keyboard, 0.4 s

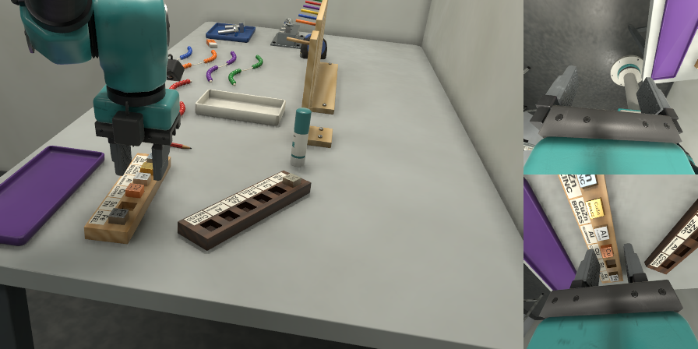R -134 321 638, 1 99 15, 99 0 -11, 40. L -458 182 727, 0 100 0, 88 0 -47, 94. Camera 384, 4 45 89, 100 -8 0

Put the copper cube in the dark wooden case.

R> a6 f15 s3 q1
